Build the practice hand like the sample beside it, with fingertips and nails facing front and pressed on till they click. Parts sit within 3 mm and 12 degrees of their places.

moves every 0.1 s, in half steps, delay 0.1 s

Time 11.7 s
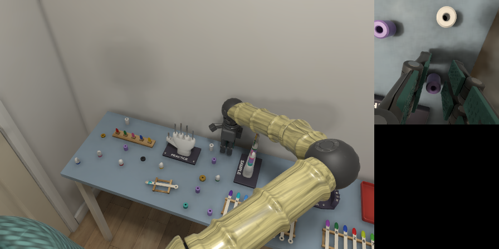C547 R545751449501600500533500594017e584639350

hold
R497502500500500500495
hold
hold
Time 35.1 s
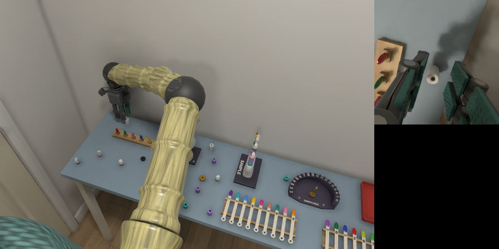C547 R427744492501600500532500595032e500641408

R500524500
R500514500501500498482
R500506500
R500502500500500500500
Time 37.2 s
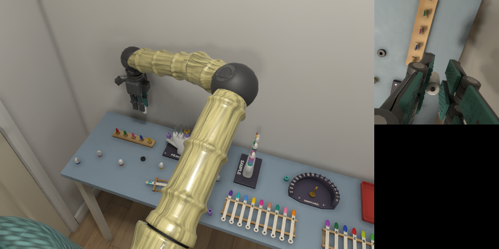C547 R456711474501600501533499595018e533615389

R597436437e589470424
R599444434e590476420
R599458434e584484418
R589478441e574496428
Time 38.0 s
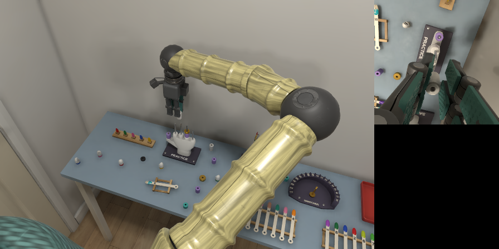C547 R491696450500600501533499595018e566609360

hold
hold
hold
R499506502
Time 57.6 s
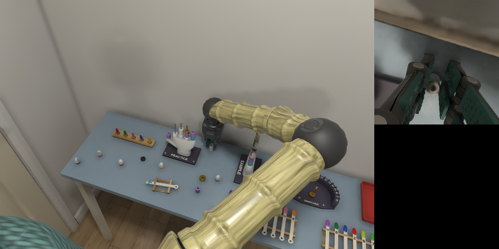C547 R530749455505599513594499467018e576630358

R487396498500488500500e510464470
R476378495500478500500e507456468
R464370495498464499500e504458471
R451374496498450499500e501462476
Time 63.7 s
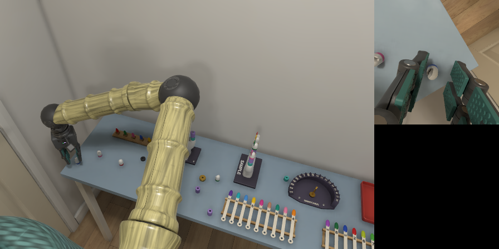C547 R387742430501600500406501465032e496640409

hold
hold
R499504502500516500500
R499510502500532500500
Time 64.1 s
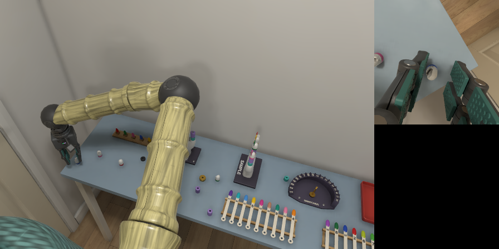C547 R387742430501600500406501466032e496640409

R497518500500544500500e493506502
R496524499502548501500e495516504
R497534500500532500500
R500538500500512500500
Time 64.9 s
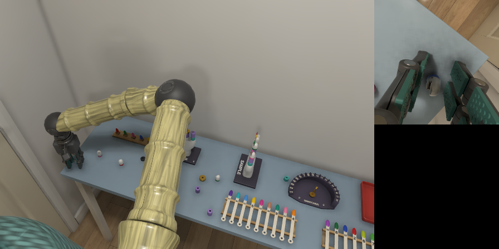C547 R386753430501600500400501499027e493644410

hold
hold
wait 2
R504474501500502500500e510490497
R513446502500508500500e523470492
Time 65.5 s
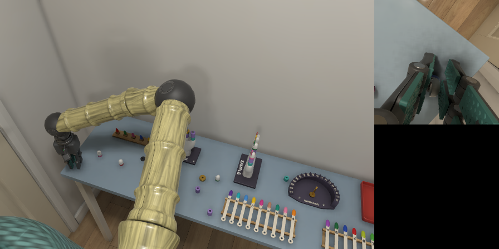C547 R386753430501600500400501499017e493645410

R543424509500526500500e549450484
R572420516500542500500e572446476
R594424525500554500500e588446468
R603436526500560500500e592452464
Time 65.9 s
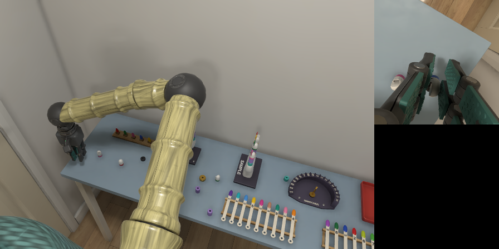C547 R395739432501600501401500517017e503636407

R609442528498564499500e591458461
R610448530498566499500e589462457
R613454529498566499500e586466454
R611460528500566500500e583472452
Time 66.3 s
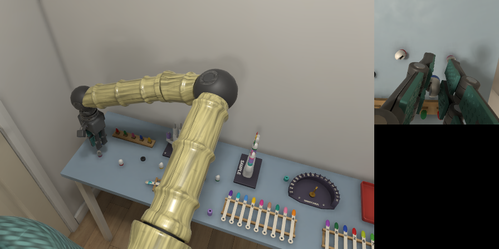C547 R418726438500600501420500560017e523626398

R613464529500566500500e576474452
R613468529498568499500e571478451
R615472530498568499500e569484451
R616478532501568498500e566488452
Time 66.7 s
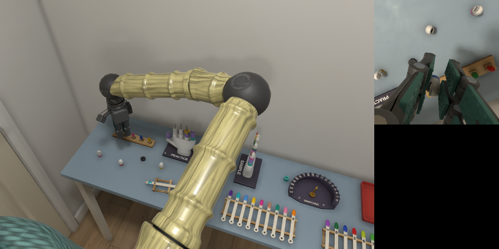C547 R442718444500600500458500591017e540621387

R616484532501568498500e560492453
R613494529500566500500e555498456
R598508526498560499500e543502465
R582520521498550499500e532508477
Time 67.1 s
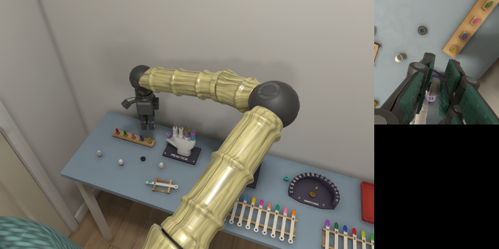C547 R467715451500600500507500600017e554620377

R550530513501532498500e518512489
R525530506501516498500e510514497
R506518502e500508503
R499506502
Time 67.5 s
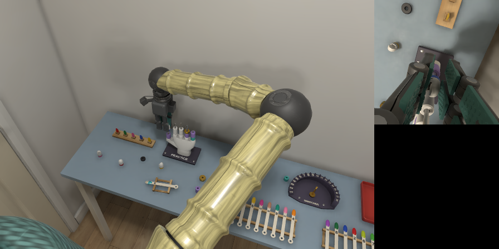C547 R479721454500600500533500594017e559622374

hold
R498500499
hold
R500504500
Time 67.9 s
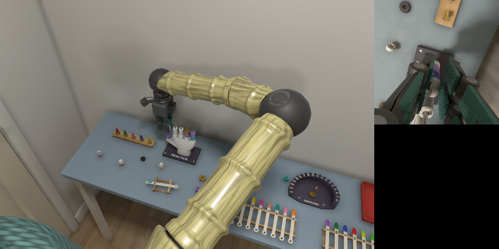C547 R479721454501600500533500594017e559622374

R498510499
R498512499
R498512499
R500510500
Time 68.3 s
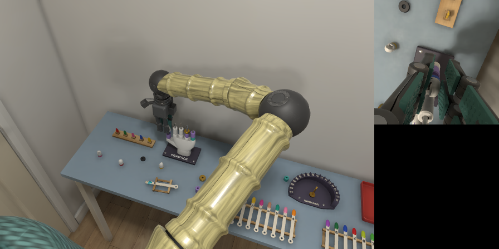C547 R479723454501600500533500594017e559623374

R500510500
R500512500
R500514500
R500518500
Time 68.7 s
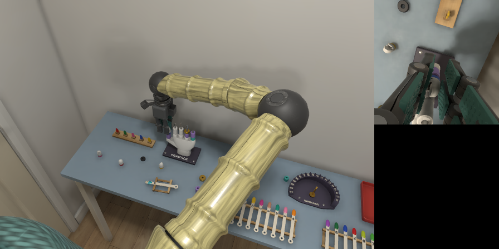C547 R479725454501600500533500594017e558623375

R500522500
R500524500
R500526500
R500524500
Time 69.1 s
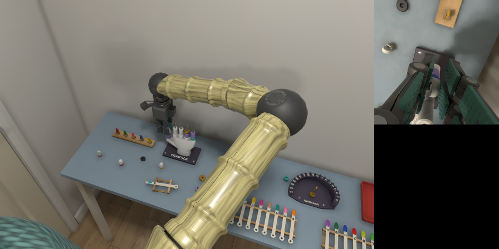C547 R479726454502600500533499594017e558624376

hold
R500518500
R500514500
R500508500
R500504500e508510496
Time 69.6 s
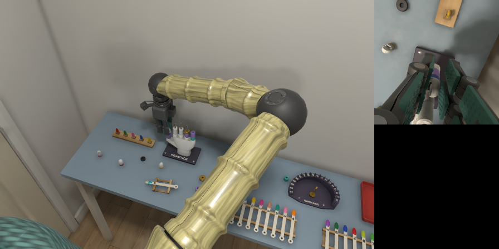C547 R479726454502600500533499594017e557623376

R500500500
R500498500
hold
hold
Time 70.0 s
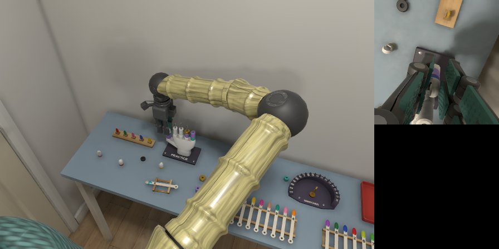C547 R479726454501600500533500594017e558624375

R500498500500500500510
hold
hold
hold
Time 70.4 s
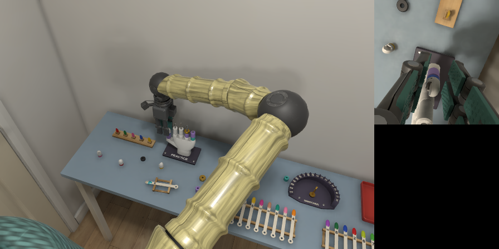C547 R479726454501600500533500594027e558624375

R498490499
R498464499
R491442498500498500500e503478490
R476434495500494500500
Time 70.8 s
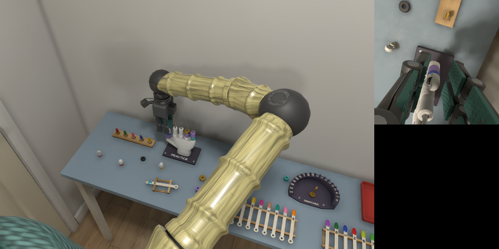C547 R479721454501600500533500594027e558622374

R452446491500486500500
R415466487500474500500e458480526
R386488482500466500505e441490543
R374508479500464500500e431498553
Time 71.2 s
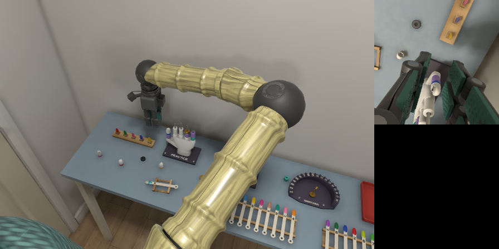C547 R466711452501600500519500598027e554617376

R372522477500464500500e424504556
R375532477500462500500e420512558
R378538479500464500500e418520556
R380546481500464500500e415524554
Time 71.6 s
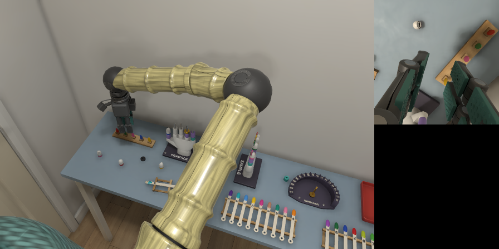C547 R439716447501600500492500600032e538618387

R384554481500466500500e415532551
R387562481500466503500e414538548
R400568483500470503500e419538542
R421570486502478501500e431546536
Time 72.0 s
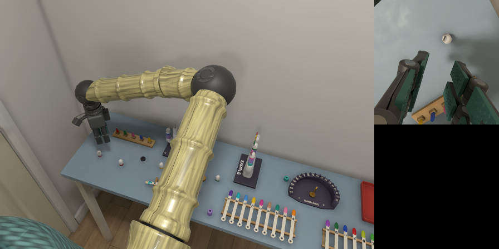C547 R415728443501600500467500594032e519624399

R443566490500484500500
R471552496500490500500
R491534498502496501500
R498516499
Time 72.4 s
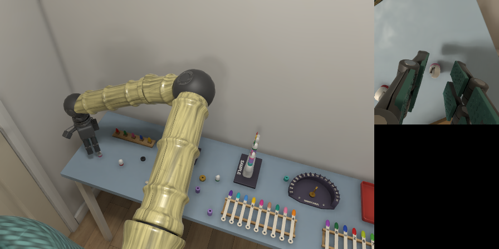C547 R404741441502600500457501590032e506632405

hold
hold
R500504503500510500500
R500510503500520500500
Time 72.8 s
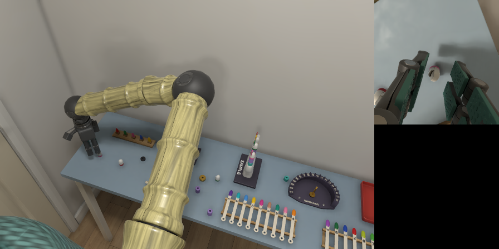C547 R404742441501600501458500591032e506633405

R499518504500526500500e498512503
R500524507500528500500
R501534506500520500500
R499538502
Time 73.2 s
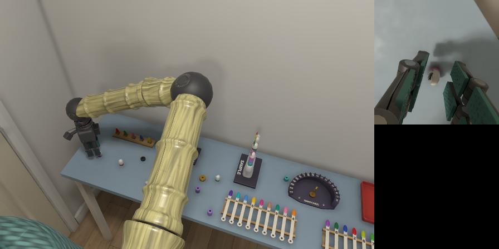C547 R404747443501600500476500597032e505635406

R498532499
R498520499500500500477
R500510500
R500506500e504510501
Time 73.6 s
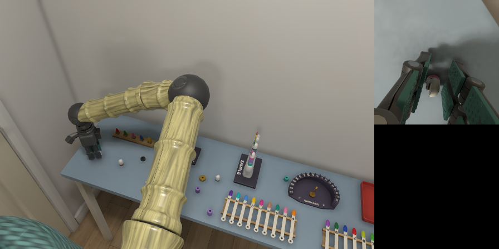C547 R404753443501600500477500597017e503638407

hold
hold
R503476500
R508446499
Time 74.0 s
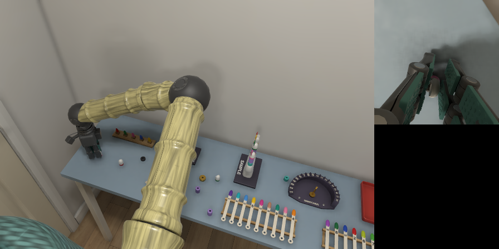C547 R404753443501600500477500597017e503639407

R527414500502504501500e540452480
R550400500500508500500e563446469
R576402502499512502500e576444462
R590412502497516500500e586448454
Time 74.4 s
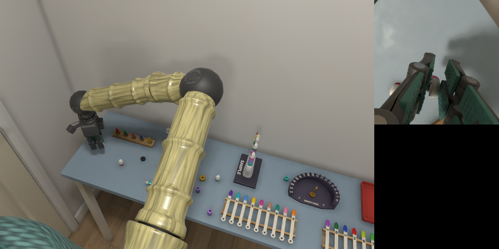C547 R412734443500600501481499598017e511629403

R600420502498518499500e590456450
R608426503498518499500e591462445
R612434504498518499500e591466441
R616442504498518499500e588474438
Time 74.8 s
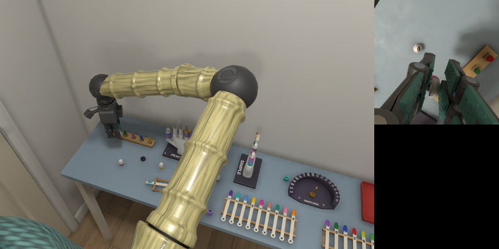C547 R433718443500600501494499600017e531619392

R619448504498518499500e588480436
R620452502498520499500e585484433
R623456502500520497500e581490431
R625462503500520497500e577494430
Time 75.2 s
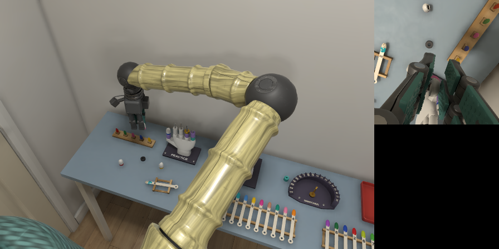C547 R459707444500600500508500600017e550614378

R626468504498520499500e574500430
R628474505500522500500e571506431
R625486503500522500500e563514435
R618498503498520499500e556516442
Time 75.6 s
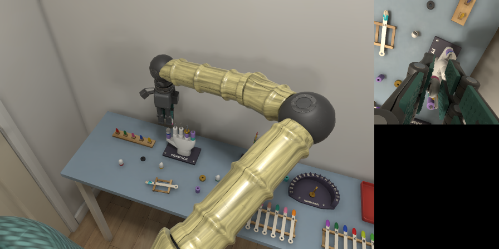C547 R486700445500600501523500597017e566615363

R593520502500514497500e540520460
R565536503500510497500e527522477
R533540502
R509536502
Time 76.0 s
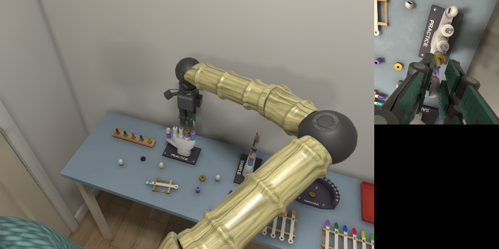C547 R504705445500600500533500595017e576619354

R498520499
R497506500
hold
hold
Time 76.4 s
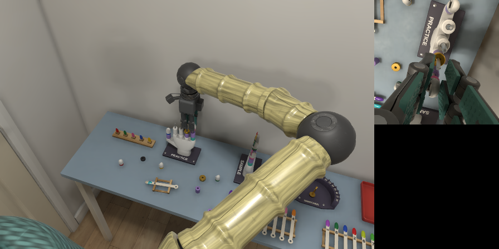C547 R504709445501600500533500595017e576621354

R498500499500502500500
R498504499
R498508499
R497510500
R497512500
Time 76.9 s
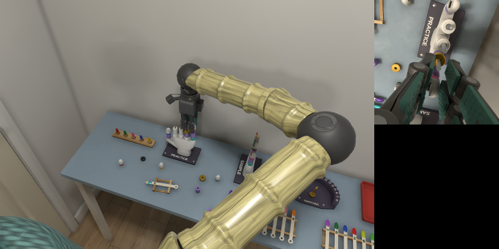C547 R504710445501600500533500594017e576621354

R500512500
R500510500
R500512500
R500516500
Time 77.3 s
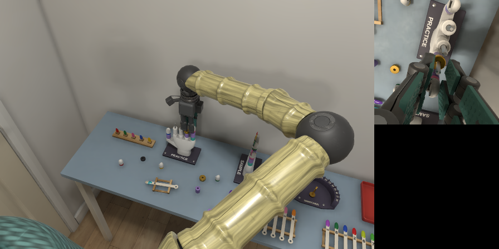C547 R504712445501600500533500594017e575621355

R500520500
R500522500
R500526500e507520500
R500526500e507520500
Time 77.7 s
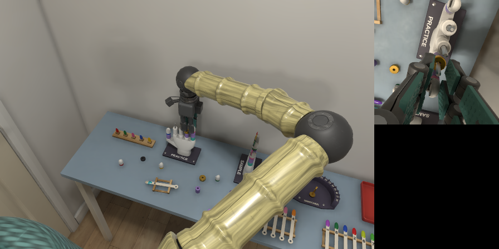C547 R504713445502600500533500594016e575621356

R500524500500500503500e507514498
R500522500e504510498
R500518500
R500512500
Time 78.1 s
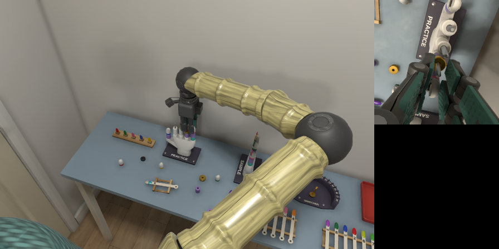C547 R504713445502600500533499594016e575622356

R500508500
R500502500
R500498500
hold
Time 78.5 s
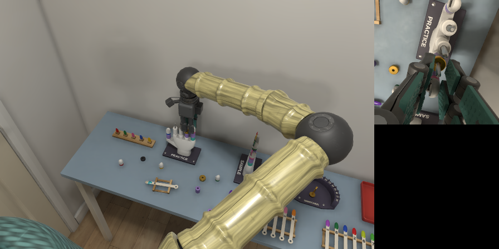C547 R504713445501600500534499594017e576622355

hold
R500498500500500500510
hold
hold
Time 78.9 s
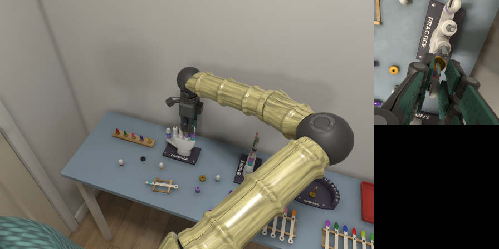C547 R504713445501600500534500594018e576622355

hold
R498484499
R498458499
R500442490
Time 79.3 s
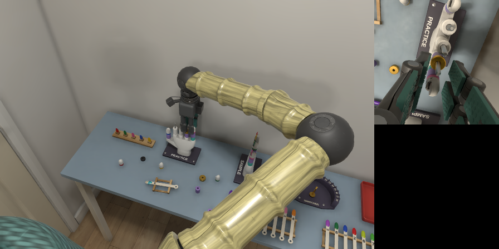C547 R504712445501600500534500594027e576622355

R502440477e514484471
R510460450e529496454
R519488417e543508435
R524516393500500500505e555524419
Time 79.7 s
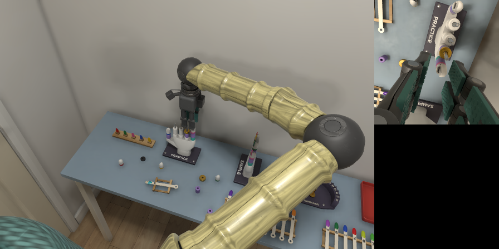C547 R505701440501600500534499594027e579619348

R527534383e557536413
R525550382e554546413
R525558386e552556414
R525566389e546562415
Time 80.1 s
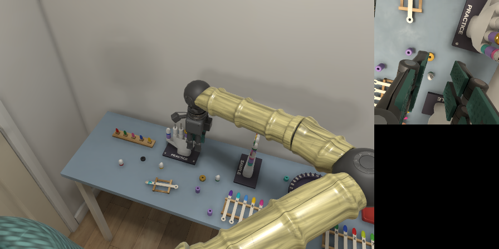C547 R511707416501600501534499594032e591625330

R523572392497498500500e542568417
R522578397
R522584404
R518586416
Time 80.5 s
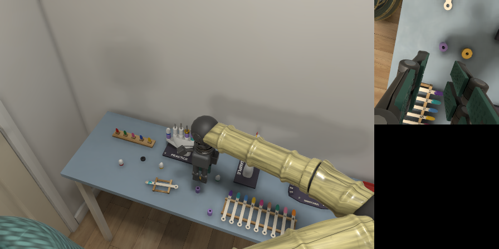C547 R516722394500600501533499595032e600640311

R512580437
R509570457
R504552478
R502530491
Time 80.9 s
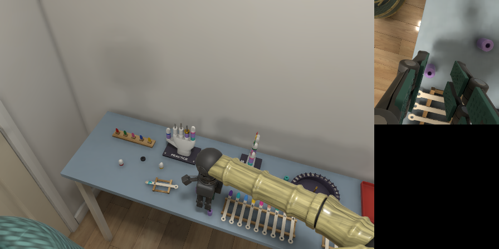C547 R519740379500600500533500594032e604651300

R500512497
hold
hold
hold
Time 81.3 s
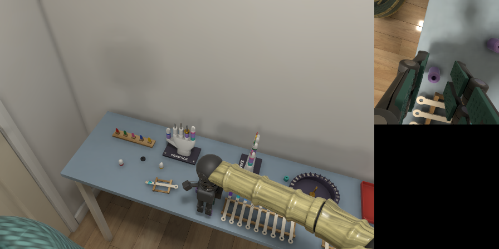C547 R520744378500600500533500594032e604651299

R499512502
R500526500
R500532500
R500530500
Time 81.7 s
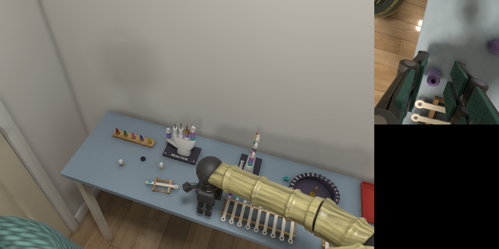C547 R520747378500600500533500595032e604651301

R500522500
R498514499500500500482
hold
R498502499
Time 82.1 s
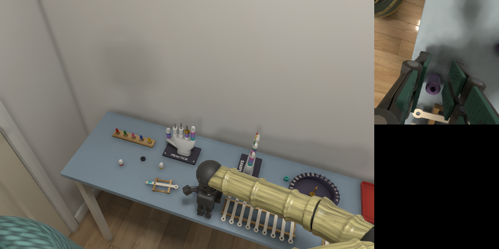C547 R520752378500600500533500594019e603651303

hold
hold
R498474503500500500495
R496446509
R490420530e497482508
